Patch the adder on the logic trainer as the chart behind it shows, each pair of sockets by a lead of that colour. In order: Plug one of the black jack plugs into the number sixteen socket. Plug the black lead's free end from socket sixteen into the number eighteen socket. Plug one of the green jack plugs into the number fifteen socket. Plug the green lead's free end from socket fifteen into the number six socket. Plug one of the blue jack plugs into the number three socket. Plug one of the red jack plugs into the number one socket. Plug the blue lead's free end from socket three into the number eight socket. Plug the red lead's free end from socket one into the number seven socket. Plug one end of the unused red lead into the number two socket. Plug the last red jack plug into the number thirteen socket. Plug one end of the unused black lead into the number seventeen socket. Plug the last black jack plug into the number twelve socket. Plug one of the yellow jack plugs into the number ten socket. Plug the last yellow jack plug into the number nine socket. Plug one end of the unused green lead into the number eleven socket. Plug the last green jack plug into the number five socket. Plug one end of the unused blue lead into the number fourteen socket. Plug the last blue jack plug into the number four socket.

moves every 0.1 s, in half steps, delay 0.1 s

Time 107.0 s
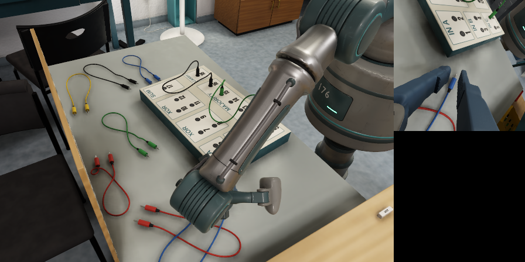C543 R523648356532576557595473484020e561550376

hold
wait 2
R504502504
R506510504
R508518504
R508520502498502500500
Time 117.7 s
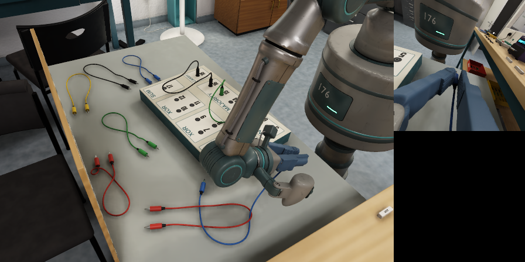C543 R569637376585537536544486411010e556534386

R485444513443490514500
R480452517436486518500
R475458521436484522500
R471466525439480522500
R466472530441478525500
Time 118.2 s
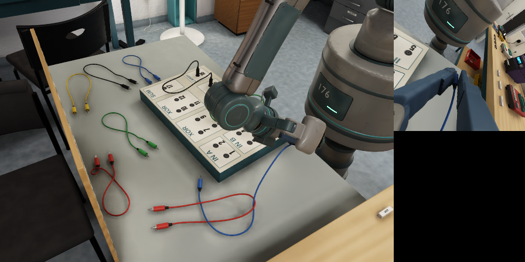C543 R565624379576562520555455430010e561506397

R460480533442476528500
R458486536445474530500
R458494536448470531500
R457500537450468535500
R457508534452468537500
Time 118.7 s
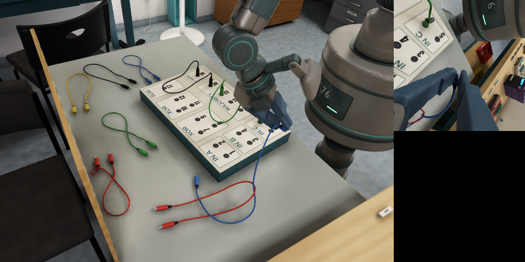C543 R555620387556583498578446470010e567488413

R458514533455466540500
R462524530458466543500
R466532525462466542500
R474536518469470539500
R481536513476476533500
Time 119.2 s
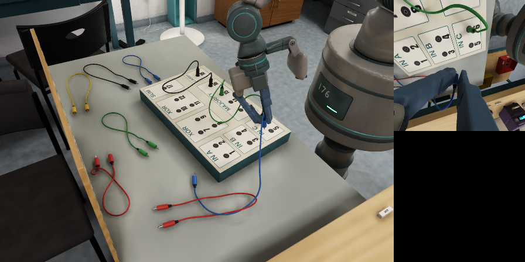C543 R544625395529593476595473512010e569481425

R487542510487484523500
R490548510494490513500
R494542507497496505500
R497528503
R501512502
